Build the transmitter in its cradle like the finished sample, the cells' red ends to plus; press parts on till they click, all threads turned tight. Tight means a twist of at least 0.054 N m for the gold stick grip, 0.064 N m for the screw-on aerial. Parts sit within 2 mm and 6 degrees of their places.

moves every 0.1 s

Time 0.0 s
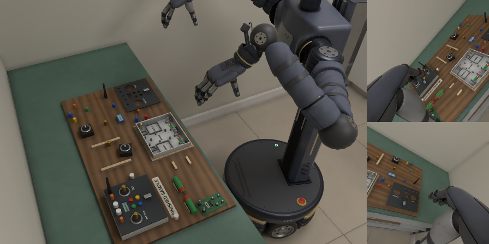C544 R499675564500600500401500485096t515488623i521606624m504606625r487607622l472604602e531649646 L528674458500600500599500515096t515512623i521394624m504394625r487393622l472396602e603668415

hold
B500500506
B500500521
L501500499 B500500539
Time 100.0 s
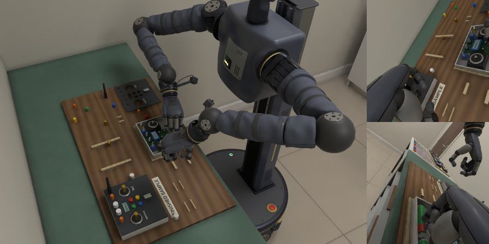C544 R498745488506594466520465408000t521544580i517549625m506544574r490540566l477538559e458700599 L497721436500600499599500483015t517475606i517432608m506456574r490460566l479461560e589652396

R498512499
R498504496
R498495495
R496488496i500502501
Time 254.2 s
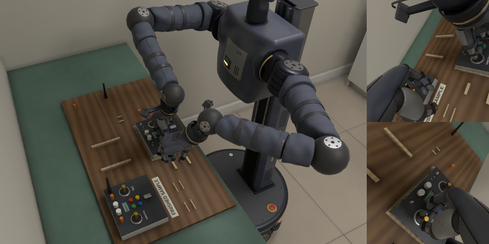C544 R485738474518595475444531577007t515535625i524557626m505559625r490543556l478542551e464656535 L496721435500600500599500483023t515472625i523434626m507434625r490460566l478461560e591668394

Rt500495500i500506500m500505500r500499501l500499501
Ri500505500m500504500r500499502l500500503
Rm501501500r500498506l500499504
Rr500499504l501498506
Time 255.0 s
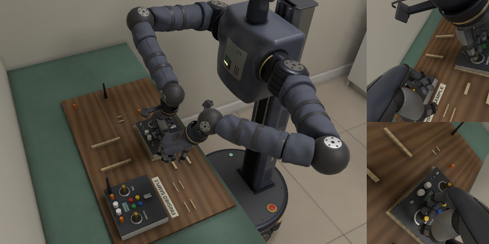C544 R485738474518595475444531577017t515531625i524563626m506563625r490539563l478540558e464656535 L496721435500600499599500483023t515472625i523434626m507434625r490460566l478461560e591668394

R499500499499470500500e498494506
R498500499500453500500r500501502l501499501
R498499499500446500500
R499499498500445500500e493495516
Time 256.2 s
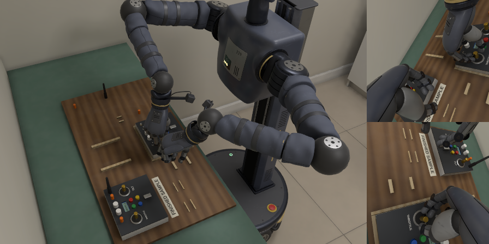C544 R486738474508595531477532408017t515531625i524563626m506563625r490540566l479539560e456657552 L496721435500600499599500483023t515472625i523434626m507434625r490460566l478461560e591668394

R502500500499449500500
R502500501499449500500
R502500502500449500500
R502500501500448500500e500518493
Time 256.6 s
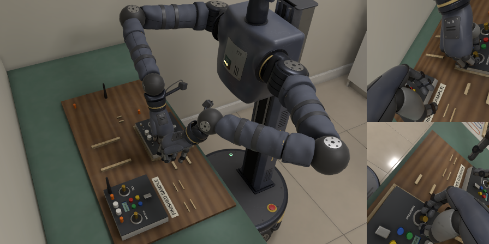C544 R486738474485595527547531418017t515531625i524563626m506563625r490540566l479539560e455664552 L496721435500600499599500483023t515472625i523434626m507434625r490460566l478461560e591668394

R502500501500446500500
R502500502500445501500
R501500503500445500500e505512485
R500500503500445500500
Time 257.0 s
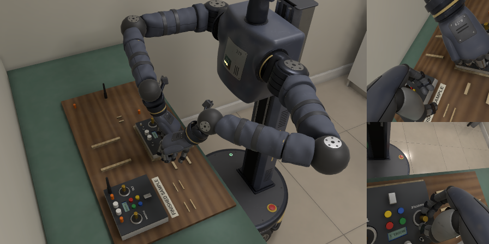C544 R486738474470595508592531478017t515531625i524563626m506563625r490540566l479539560e456671547 L496721435500600499599500483023t515472625i523434626m507434625r490460566l478461560e591668394

R500500502500445500500e507505484
R500500502500445500500e508500482
R499500502500445500500
R498500502500445500500t500504500i500495500m500497501e507497486
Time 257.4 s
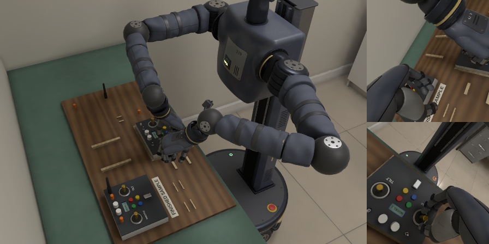C544 R486738474473595486584531545017t515531625i524563626m506563625r490540566l479539560e459672540 L496721435500600499599500483023t515472625i523434626m507434625r490460566l478461560e591668394

R498500502500445500500t500506500i500494500m500496501
R498500502500448500500i500494500m500495500
R499500501500466500500t500506500i500493500m500494500
Rt500502500i500493500m500494500e501494499
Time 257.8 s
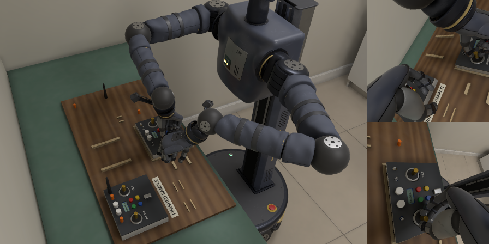C544 R486738474492595470525531592007t515536625i524557626m506558626r490540566l479539560e461671537 L496721435500600499599500483023t515472625i523434626m507434625r490460566l478461560e591668394

R500500500500498500500t500502499i499498499m500498499
Rt500508497i499497498m500497497r500500499l500500499
Rt500513496i499497498m500496497r500500497l500500497
Rt501514495i499495498m499495497l501500497
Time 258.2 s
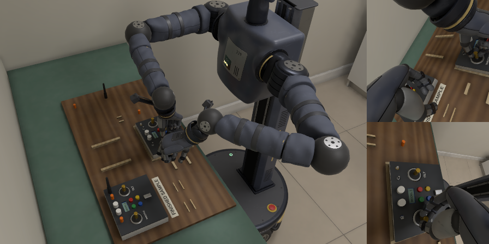C544 R486738474493595470523531592005t516536625i524556626m507558626r490540565l479539559e461670536 L496721435500600499599500483023t515472625i523434626m507434625r490460566l478461560e591668394

R500500500500501500500m499493497r500500497
R500500499500517500500t500512496r500500497l501501497
R501500499500539500500
R502500498499551501500t501511497r500500497e495505509
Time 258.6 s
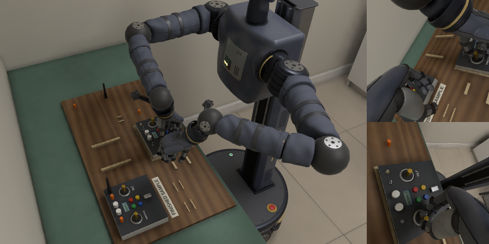C544 R486738474484595474548531582004t515537624i524555626m506558626r490540561l479540555e461672537 L496721435500600499599500483023t515472625i523434626m507434625r490460566l478461560e591668394

R502500498499554501500r500501497l500500498
R501500498500555500500e494499514
R501500497500555499500t501510496r500501497l500500498
R500500497500555500500l500501498
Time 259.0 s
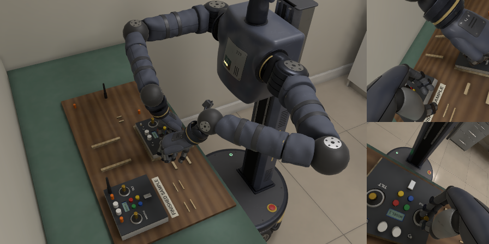C544 R486738474470595494593531520005t515537625i524555626m506558626r490541558l479540553e458672543 L496721435500600499599500483023t515472625i523434626m507434625r490460566l478461560e591668394

R500500498500555500500m500494497r500501498e493494517
R499500498499555500500t500508498i499496499m500497499
R499500498499555500500r499502499l500501499e495485516
R499499498500554500500t501509497i498495498m500496498
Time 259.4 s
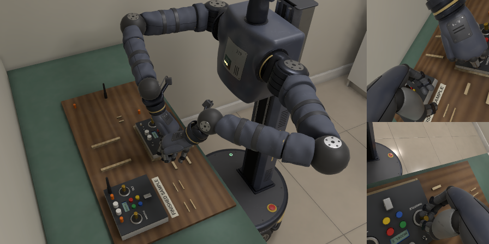C544 R486738474475595518577531445004t515537624i524555626m506557625r490542556l478541551e455668550 L496721435500600500599500483023t515472625i523434626m507434625r490460566l478461560e591668394

R498500498500553500500t501510497
R498500499500552500500t501511497m500495498e501479505
R498499499500551500500t501511496i499494498
R498500500500551500500m500495498e502488500
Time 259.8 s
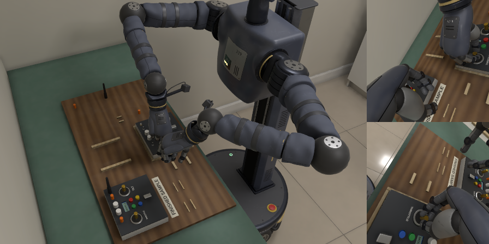C544 R485738474495595531516531406004t515538624i524555626m506557625r490543556l478542551e455659553 L496721435500600499599500483023t515472625i523434626m507434625r490460566l478461560e591668394

R498500500500551500500e501498498
R498500500500553499500
R498500501500554499500
R498499502501555500500e506493486
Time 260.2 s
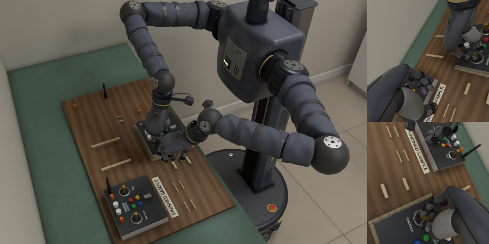C544 R485738474518595525445531422003t515537624i525555625m506557625r490543556l478542551e456658551 L496721435500600499599500483023t515472625i523434626m507434625r490460566l478461560e591668394

R499499502501555500500
R499500502500555500500e508497481
R500500502500556500500
R500500502500556499500e508502481
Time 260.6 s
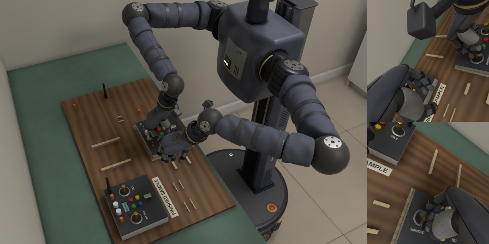C544 R485738474530595503406531488003t515537624i525555626m506557625r490543556l478542551e459657543 L496721435500600499599500483023t515472625i523434626m507434625r490460566l478461560e591668394

R501500502500555499500
R501499502500555500500
R502500502501555499500e507503486
R502500502500546499500e510488487
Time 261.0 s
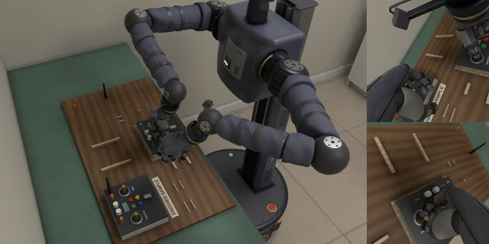C544 R485738474523595480428531562003t515537624i525555626m506557625r490543556l478542551e462659537 L496721435500600499599500483023t515472625i523434626m507434625r490460566l478461560e591668394

R501499501500525500500
R501499500500508500500
R500500500
hold
